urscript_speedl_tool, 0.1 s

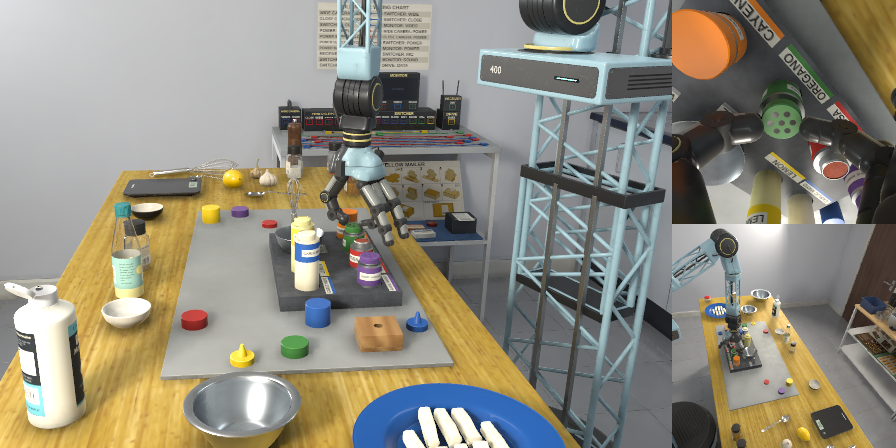R 48 458 1391, 0 100 0, 80 0 -60, 30, tips 0 -30 158, 30 104 172, 0 24 160, -30 104 171. Base. Camera 1455, 1 31 95, 100 -2 0

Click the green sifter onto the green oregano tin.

speedl(in_tool([0.006, 0.005, -0.012, 0.00, 0.00, 0.00]), a=5)
rq_move(210)
set_thumb([0.000, -0.027, 0.010])
set_index([0.000, 0.000, 0.000])
set_middle([0.000, 0.043, 0.015])
set_ring([0.000, 0.000, 0.000])
set_base([0.000, 0.000, 0.00])
